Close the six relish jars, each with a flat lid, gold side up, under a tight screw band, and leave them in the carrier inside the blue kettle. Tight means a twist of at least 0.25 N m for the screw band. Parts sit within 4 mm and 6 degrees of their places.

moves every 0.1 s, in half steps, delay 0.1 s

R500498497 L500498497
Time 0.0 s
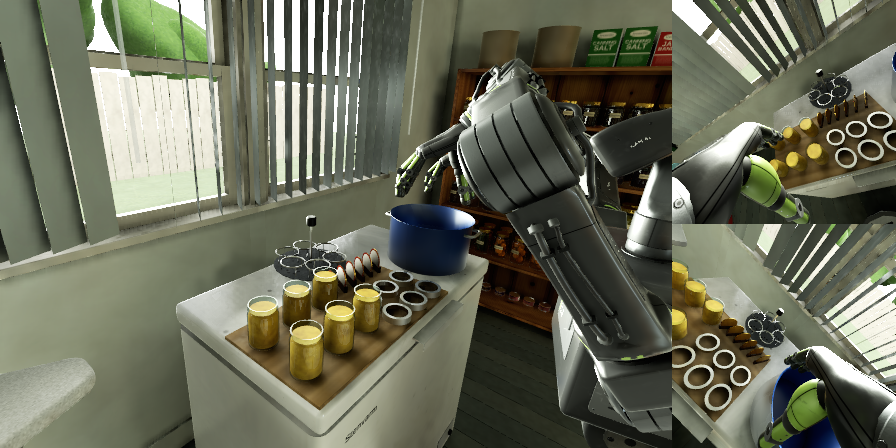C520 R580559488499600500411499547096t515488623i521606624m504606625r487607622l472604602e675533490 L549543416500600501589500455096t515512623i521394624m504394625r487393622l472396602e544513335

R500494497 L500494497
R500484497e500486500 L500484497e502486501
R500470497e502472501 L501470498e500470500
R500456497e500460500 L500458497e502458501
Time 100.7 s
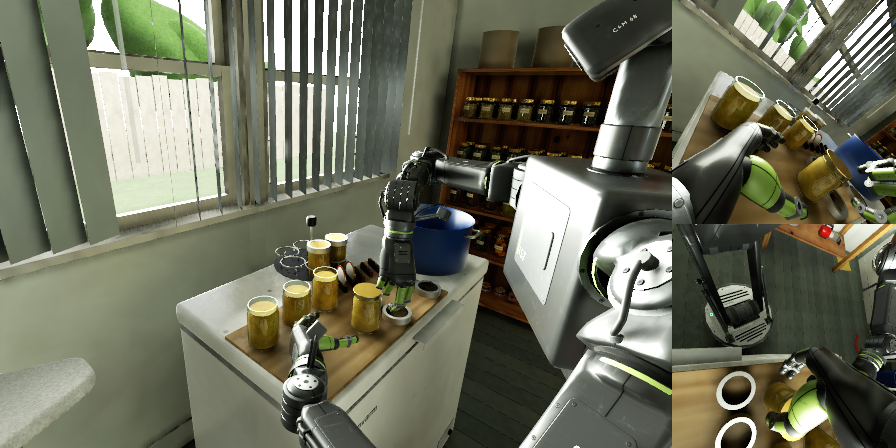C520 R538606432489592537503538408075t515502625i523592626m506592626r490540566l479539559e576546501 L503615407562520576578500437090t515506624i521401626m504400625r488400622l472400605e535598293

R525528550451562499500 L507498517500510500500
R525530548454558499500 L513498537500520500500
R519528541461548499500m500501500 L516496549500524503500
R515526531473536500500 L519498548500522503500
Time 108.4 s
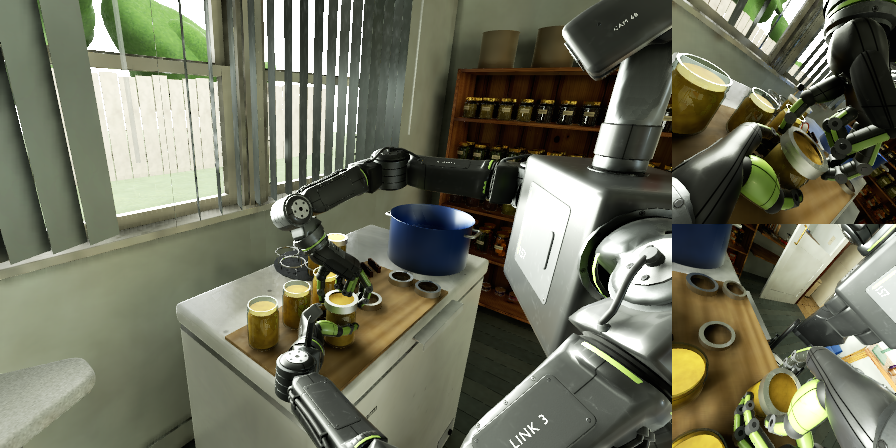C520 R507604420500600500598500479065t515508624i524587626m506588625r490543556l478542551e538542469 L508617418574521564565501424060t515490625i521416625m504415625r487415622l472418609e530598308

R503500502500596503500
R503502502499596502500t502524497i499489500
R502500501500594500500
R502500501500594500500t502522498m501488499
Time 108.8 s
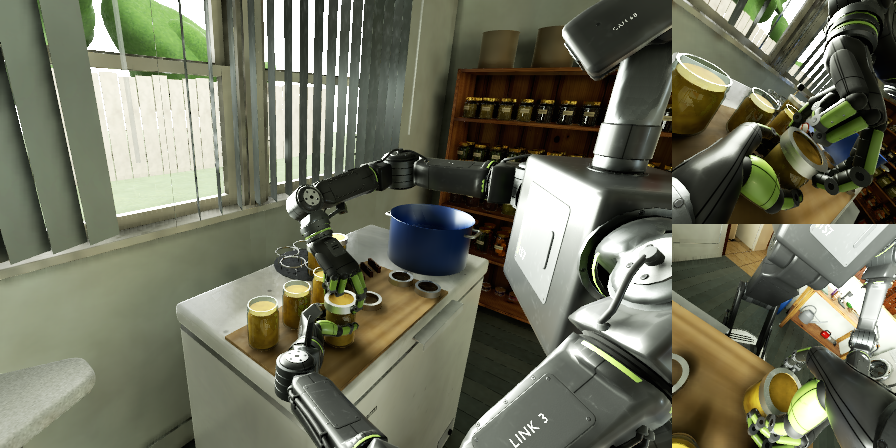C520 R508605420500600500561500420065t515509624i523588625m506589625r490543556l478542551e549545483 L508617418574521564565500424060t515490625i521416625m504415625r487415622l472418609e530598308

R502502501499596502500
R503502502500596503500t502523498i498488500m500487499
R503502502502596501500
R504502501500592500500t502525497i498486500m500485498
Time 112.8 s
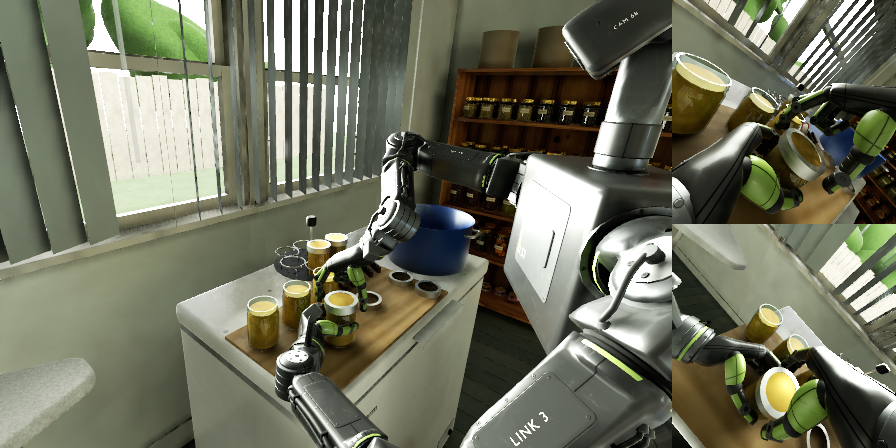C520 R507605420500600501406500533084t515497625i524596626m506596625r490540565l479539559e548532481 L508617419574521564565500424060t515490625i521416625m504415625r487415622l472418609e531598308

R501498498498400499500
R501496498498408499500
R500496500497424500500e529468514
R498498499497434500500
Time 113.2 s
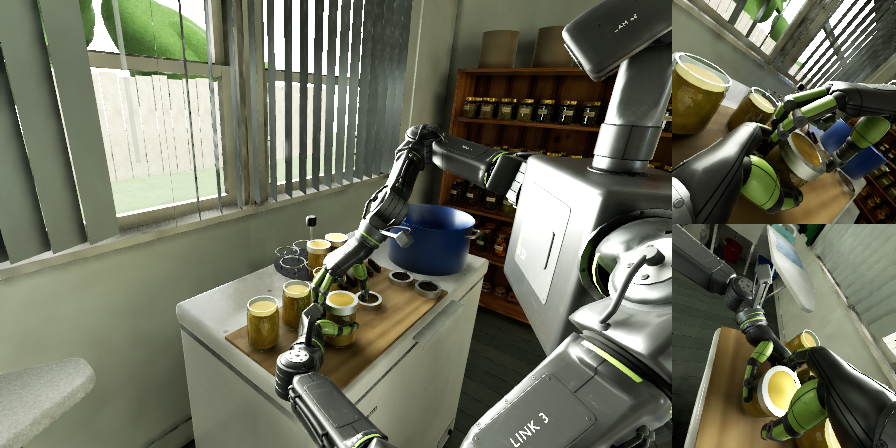C520 R508605420501600501411501454084t515497625i524596626m506596625r490540566l479539559e563526493 L508617419574521564565500424060t515490625i521416625m504415625r487415622l472418609e530598308

R498496499499442502500
R498496499499452502500e496480492
R498498499499456502500e499520504
R498498499500452500500e503558517
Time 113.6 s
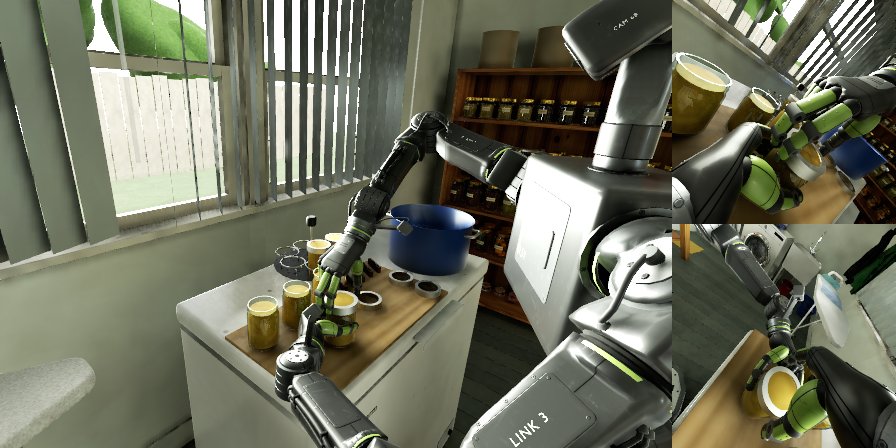C520 R508605420500600500437500422084t515497625i524596626m506596625r490540566l479539559e563523492 L508617419574521564565500424060t515490625i521416625m504415625r487415622l472418609e530598308

R503498500500446500500
R502498497500434500500e489572505
R502498497500418500500
R501498498500408500500
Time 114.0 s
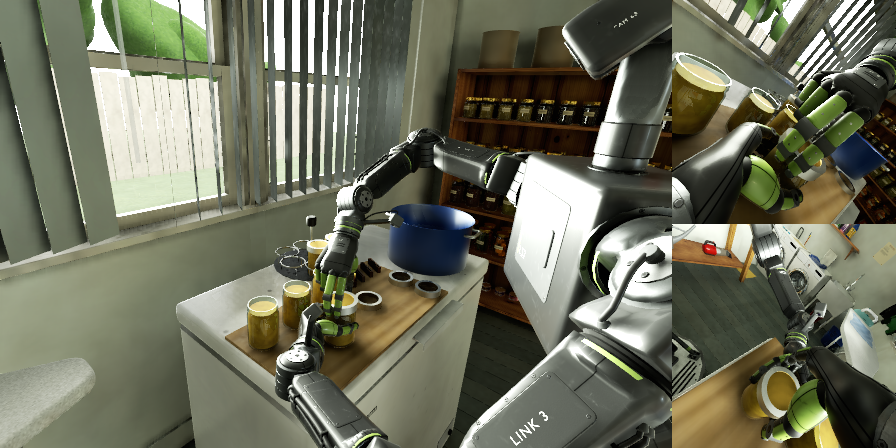C520 R508605420500600501478501403084t515497625i524596626m506596625r490540566l479539559e561537493 L508617419574522564565500424060t515490625i521416625m504415625r487415622l472418609e531597308

R500498497499402502500
R501498496499398502500
R502500497502396501500e429512431
R502500497502396501500t500503500i499499500m500498500
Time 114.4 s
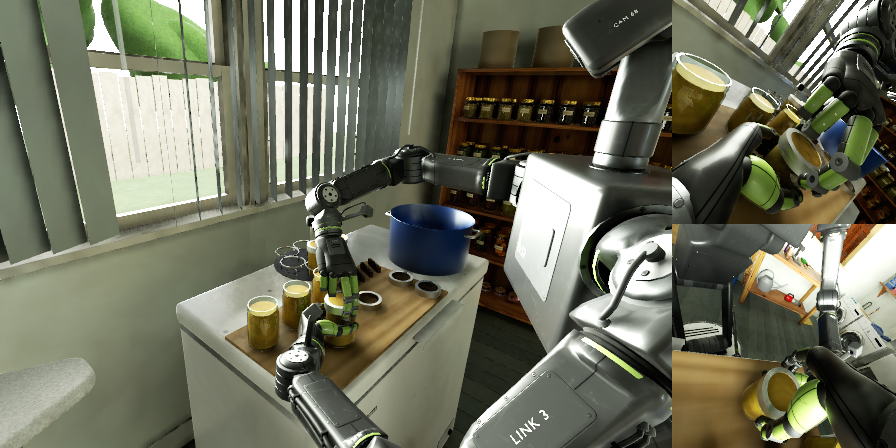C520 R508605420500600499541499409084t515497625i524596626m506596625r490540566l479539559e552543485 L508617419574521564565500424060t515490625i521416625m504415625r487415622l472418609e531598308

R501498498502396501500t500513501i499494501m500493500r500500498l500500499e439494424
R502498501503398502500t500504500i500498500m500497500r500501500l501500500
R502498501503402502500t500515501i500492501m500492500r500500498l500500499 Lt502463492i499519498m501514497r501505500l499501500
R503500500504424501500t500495499i500493499m500495500r500500501l500500501
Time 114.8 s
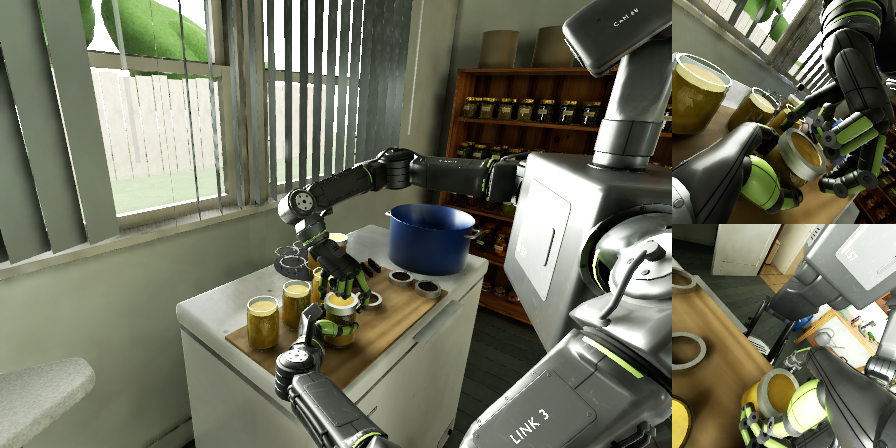C520 R508605420500600499596500472073t515504625i524593626m506592625r490540565l479539559e538542467 L508617419574521564565500424060t515490625i521416625m504415625r487415622l472418609e531597308

R501500498504460501500i500491499l500500501
R503502500503484500500t499497499i500504499m500499500
R502500501502496501500t500514500i500499500m500494499r500500499l500500499
Rt501532497i499490500m500485497r500500497l501500497
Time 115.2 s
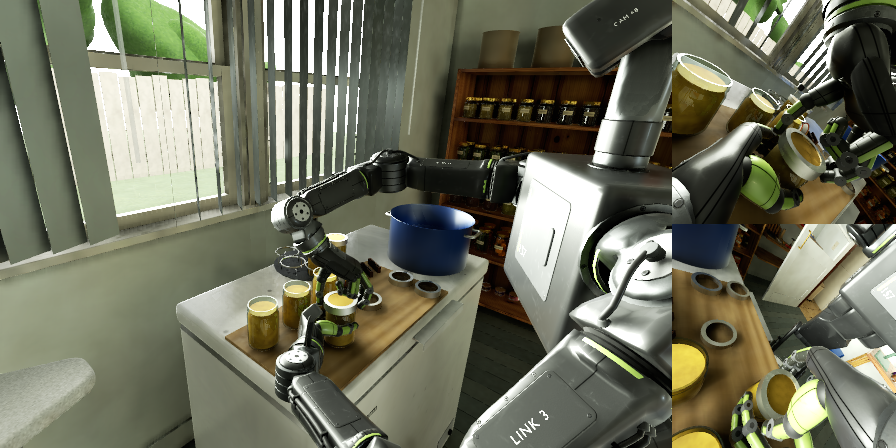C520 R508605419501600499600499500071t516501624i524586625m506587625r490540566l479539560e536543464 L508617418574521564565500424060t515490625i521416625m504415625r488415622l472418609e531597308

Rt502539494i499482499m500481496
Rm500480496r500500497l501501497
Rt502537494i499482499m500478496r500500497l501501497
R502500501502502501500
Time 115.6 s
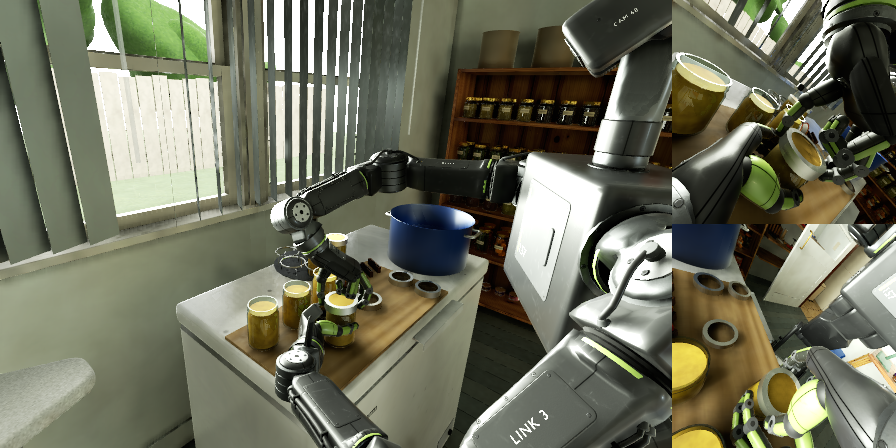C520 R508605419500600500600500500065t515507625i524587625m506587625r490540562l479539556e536543464 L508617418574521564565501424060t515490625i521416625m504415625r488415622l472418609e531597308

R502500501500528500500t503537493r500500497l500500498
R502500501500570500500r500500497l500500498
R502500501500598500500e537508559
R502500501500606500500
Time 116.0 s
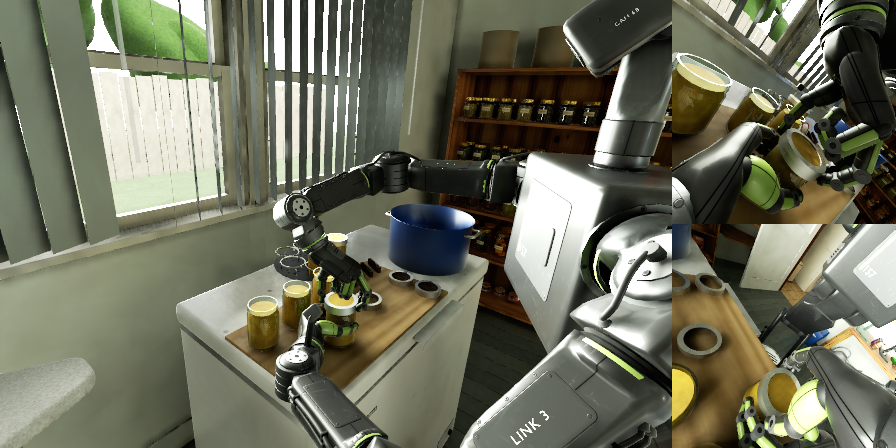C520 R508605419500600500594500466065t515507625i524586626m506586625r491540559l479540553e538544468 L508617418574521564565501424060t515490625i521416625m504415625r488415622l472418609e531597309

R502500501499608502500t503536494i498483499r499501498l500501499e556504573
R502500501499610502500t503535494l500501499
R503500502500610500500t503532495i498485499m499480496e572490572 Ll501502500
R502500501500610500500t503531495r500502499l500501499
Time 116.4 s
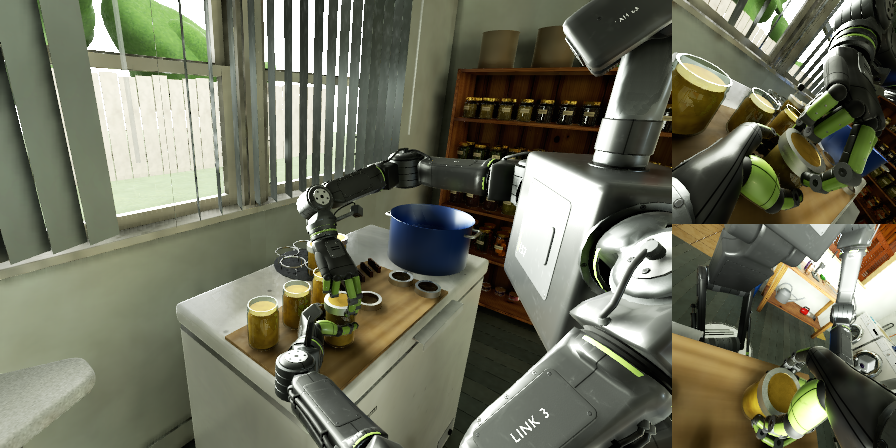C520 R508606419500600500531500405065t515507625i524587626m506587625r490541557l479541552e553543487 L508617419574521564565501424060t515490625i521416625m504415625r488415622l472418609e531597309

R503500500500602500500t503530496i499486499m500481496
R503500500499588502500t502529496m500481497e545468533 Le500500503
R502500501502578501500t501528496r500501499
R502500501502570501500m500482497e517456507
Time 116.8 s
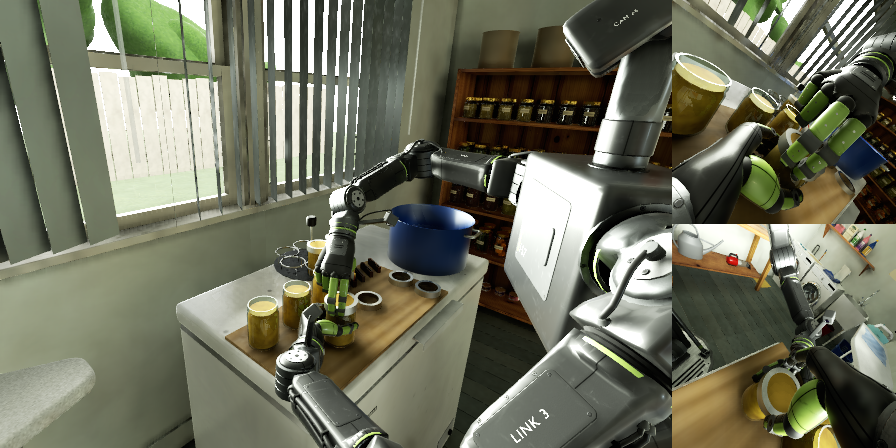C520 R507606420500600501464501407065t516507625i524587625m506587625r490542556l478542551e563537495 L508617419574521564565501424060t515490625i521416625m504415625r488415622l472418609e531597309

R503500500500562500500
R504500501500558500500t501531495i499485499m500481496e504470501
R504500501500558500500
R504502498501558498500
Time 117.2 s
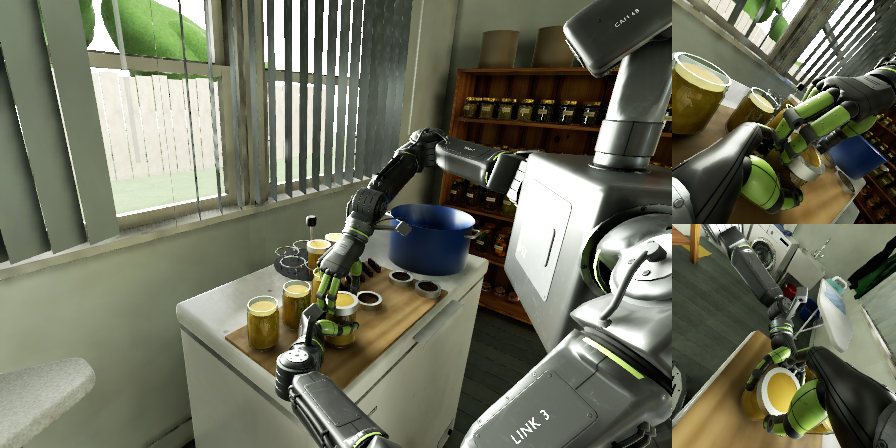C520 R508606420500600500431500428065t516507624i524587625m506586625r490543556l478542551e565531495 L508617419574521563565500424060t516490625i521416625m504415625r488415622l472418609e531598309

R504502498501566498500t500530496 L501498496
R503502500503578500500t500529496i498486499m500482497 L501496496500500500500
R503500500502584501500t500528497i498487500e462528475
R503500500502576501500
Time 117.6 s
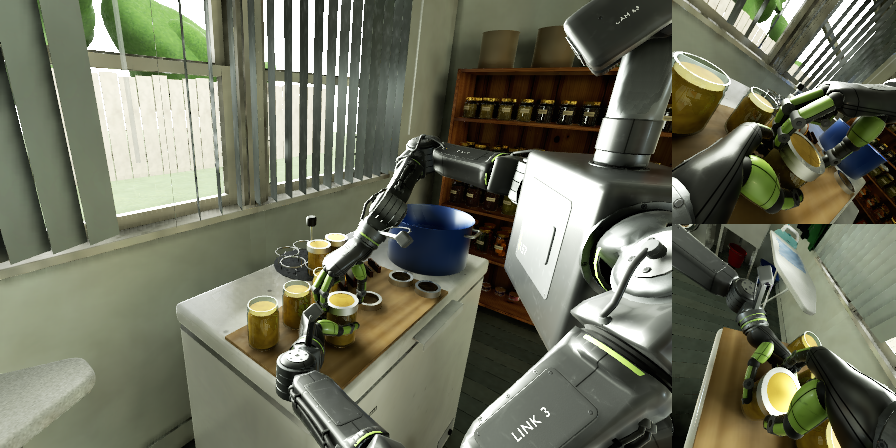C520 R508606420500600500404500473065t516506624i524587625m506586625r490543556l478542551e563536494 L508617419574521563565500424060t516490625i521416625m504415625r488415622l472418609e531597309

R501500498501564498500t500527497m500483497
R501500498501554498500t500530496i499486499m500482497e457508467
R503502500503548500500t500534495i499485499m500481496
R503500500503546500500t500536494i499484499m500480496
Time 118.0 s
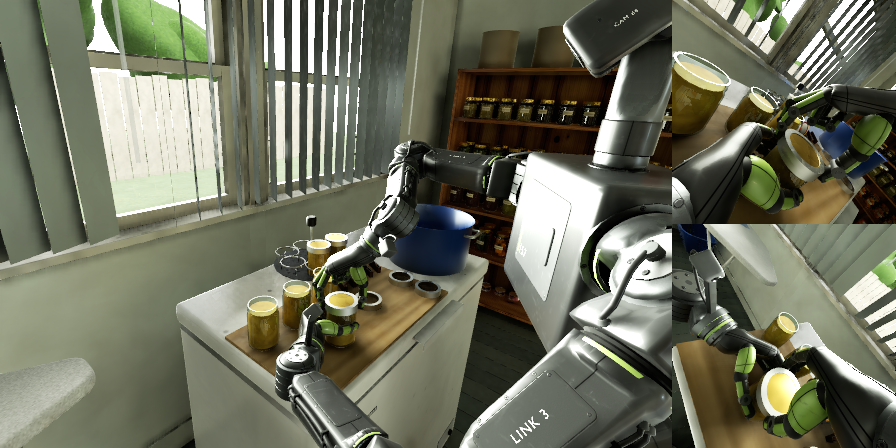C520 R507606420500600499402500519065t516506624i524586626m506586625r490543556l478542551e554539488 L508617419575521563565500424060t516490625i521416625m504415625r488415622l472418609e531598309

R503500500501546498500
R503502500501546498500t502535495i498485499m499480496e467510467
R503502500503546500500t505535495
R503500502503548500500t508534495i497486499
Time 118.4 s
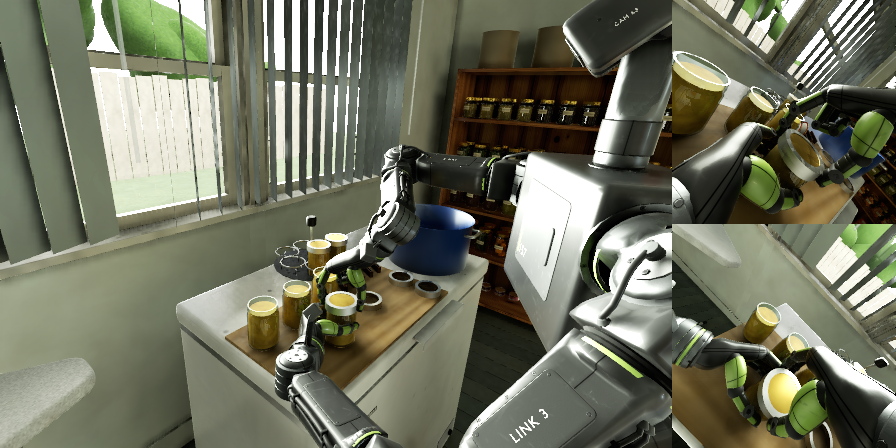C520 R507606419499600500416499554064t509506624i525585626m508586625r490543556l478542551e545542478 L508617419575521563564500423059t515489625i521416626m504415625r488414622l472418609e531597309

R503498500500498500500t512534495i497487499m498480496 L501496498500500500500
hold
hold
hold
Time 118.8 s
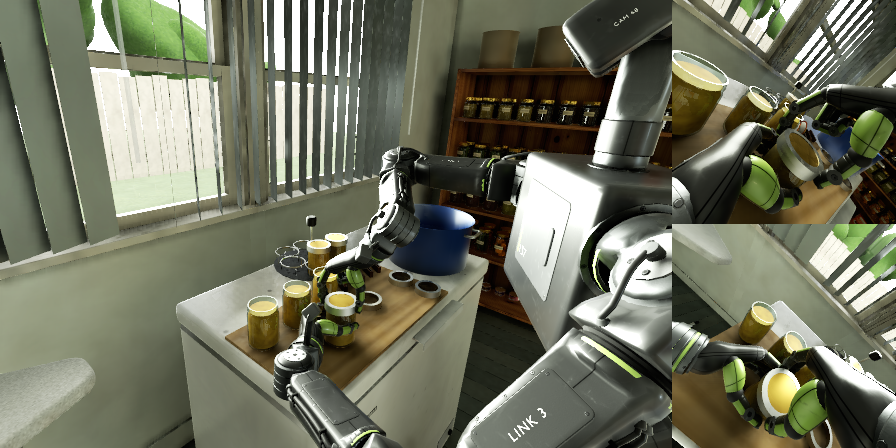C520 R507606419499600500415499552065t514506624i525585626m507586625r490543556l478542551e546543479 L508617419576521562563500422058t515489624i521416626m504415625r488414622l472417609e530597309

hold
R501498498500498500500t508533495i497486499 Lt502468493i500518498m500513497
R501496498500494500500 L500498497t500485498i500508499m500506499r500502500l500501500
R503494500500494500500m499481496 L500496497t500501500i500499500m500499500r500499500l500499500
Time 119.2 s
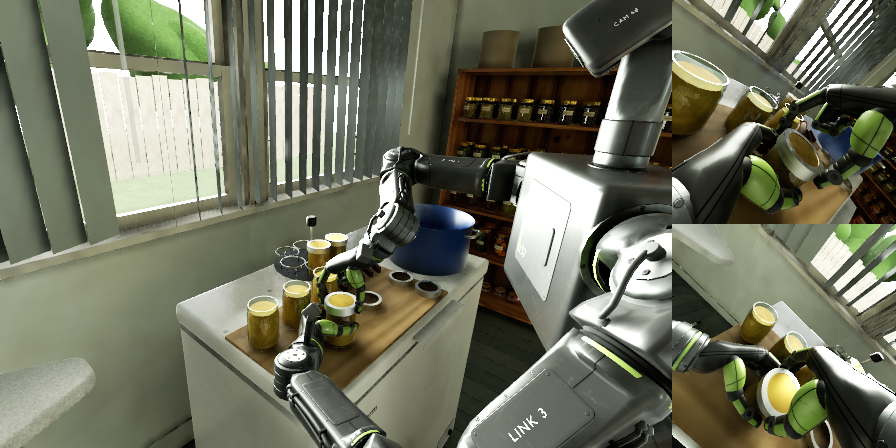C520 R507606419499600500413500550065t516506625i524586626m507586625r490543556l478542551e546542480 L508617419576521562563500422059t515489624i521416626m504415625r488414622l472417609e531597309

R503492500t506532495 L498496496t500502500i500497500m500497500r500497500l500498500
R501482498500504500500i498486499 L496496495t500504500i500495500m500495500r500495500l500496500
R502466497500506500500t501532495m500483496e495480496 L495496494t501513500i500486500m500487500r500488500l500490499
R502440497502502501500t498531496i499487499m500484497e500462503 L493496490t500518499m500487500r500488500l500488497
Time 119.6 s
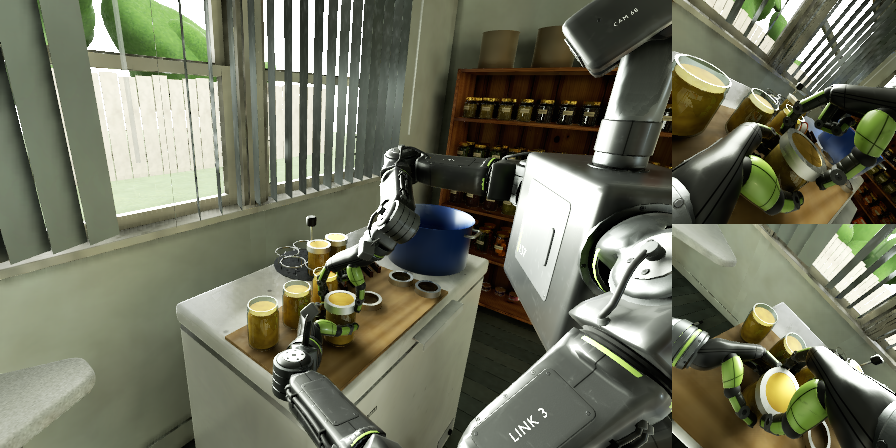C520 R507603419500600500414500550065t522506625i523586625m506585625r490543556l478542551e546540480 L507616418575521562564500423072t515496624i521410626m504409625r488408622l472412609e530597309

R500412500502498501500t497529496m500485497e506452505 L491496489t500515499m500491500
R497396508t496528497i499488499e517442515 L489494487t500504500l500494497
R492398521t497527497e524448518 L489494487t500498501
R481416550500506500500t497526497i500489499m501486497e540462534 L491496491t500496501
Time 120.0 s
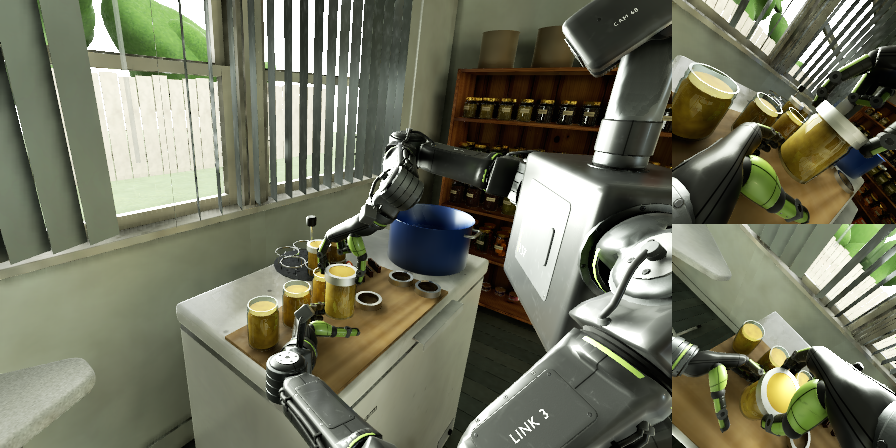C520 R506583421499600500413499550065t518505625i523586625m505585625r490543556l478542551e550529482 L504615415575521563564500423093t515508624i521401626m504400625r488400622l473404606e530596308

R469438581500514500500t498530496i500488499m501484497e550480544 L495498494
R460456602500516500500t498532496i499487500e556490546
R456468612500516500500e554498542
R457480614500518500500e545506533
